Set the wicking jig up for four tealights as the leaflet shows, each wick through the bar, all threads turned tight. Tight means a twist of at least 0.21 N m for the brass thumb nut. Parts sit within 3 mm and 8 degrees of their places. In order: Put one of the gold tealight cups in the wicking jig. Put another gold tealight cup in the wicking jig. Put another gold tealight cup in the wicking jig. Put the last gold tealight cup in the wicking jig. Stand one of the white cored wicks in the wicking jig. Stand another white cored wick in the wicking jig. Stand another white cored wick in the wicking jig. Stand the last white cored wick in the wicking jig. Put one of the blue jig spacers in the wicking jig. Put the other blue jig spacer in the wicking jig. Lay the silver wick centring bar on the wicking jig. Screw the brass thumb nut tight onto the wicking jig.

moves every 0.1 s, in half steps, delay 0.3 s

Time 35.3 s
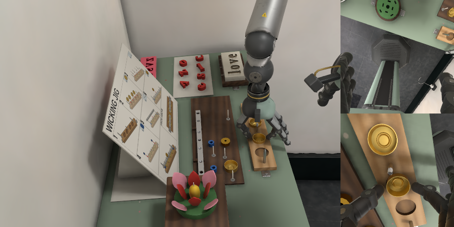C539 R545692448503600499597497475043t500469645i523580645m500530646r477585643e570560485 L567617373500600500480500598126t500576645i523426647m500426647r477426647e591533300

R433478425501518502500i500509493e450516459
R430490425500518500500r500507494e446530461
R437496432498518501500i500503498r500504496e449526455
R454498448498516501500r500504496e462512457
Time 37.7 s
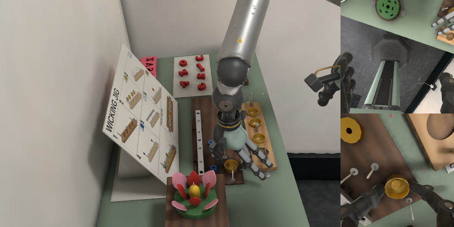C539 R520693424501600499588499452037t500472645i523602629m500526647r477598633e551567467 L567617373500600500480500598126t500576645i523426647m500426647r477426647e591533300

R503478498t500509498i500493505m500488497r500494505
R503488498t500509498i500493505r500493505
Ri500493505r500493504
R502498499i500493504r500494504
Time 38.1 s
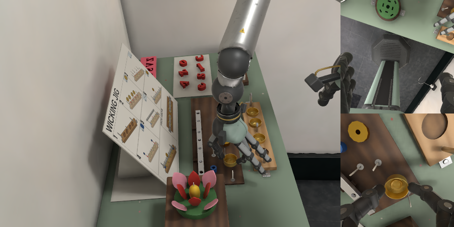C539 R520687424501600499587499452033t500473645i523597634m500524646r477595635e554564468 L568617373500600500480500598126t500576645i523426647m500426647r477426647e591533300

Ri500493504r500494504
R502496499i500495503r500493504
R502484499i500494503r500496502
R504468500
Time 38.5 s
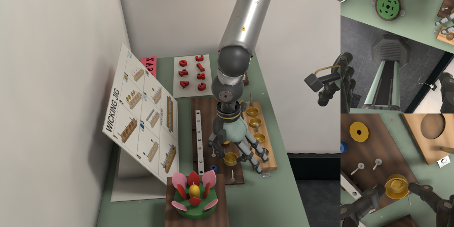C539 R520686424501600499588499452033t500473645i523588640m500524646r477588640e554563468 L567617373500600500480500598126t500576645i523426647m500426647r477426647e591533300

R514456504500496500500r500498501e520486516
R525452509500490500500i500496502r500497501e527496535
R545466518500486500500e532502544
R561486527502484499500e533502543
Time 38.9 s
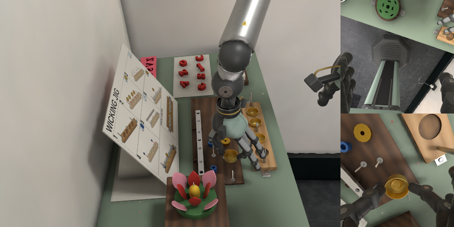C539 R521682424501600499588499452033t500473645i523582643m500524646r477583643e556561469 L567617373500600500481500598126t500576645i523426647m500426647r477426647e591533300

R572500531502482499500r500497501
R574508530500482500500
R568528526500482500500
R555548520500484500500e501518513
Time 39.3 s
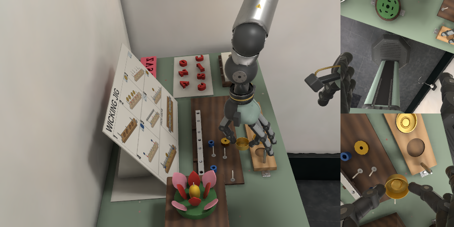C539 R531677429501600499592498462033t500473645i523579645m500524646r477580644e563560478 L568617373500600500481500598126t500576645i523426647m500426647r477426647e591533300

R535550513502488499500
R516538505
R506520499500498500500
hold
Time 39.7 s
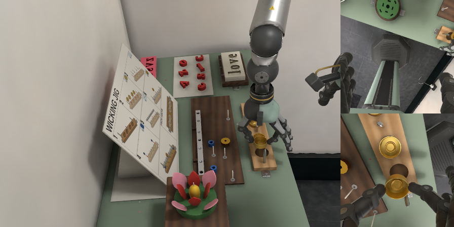C539 R544684434502600499596498474033t500473645i523578645m500524646r477578645e568564485 L568617373500600500480500598126t500576645i523426647m500426647r477426647e591533300

hold
hold
R502508499
R502516499
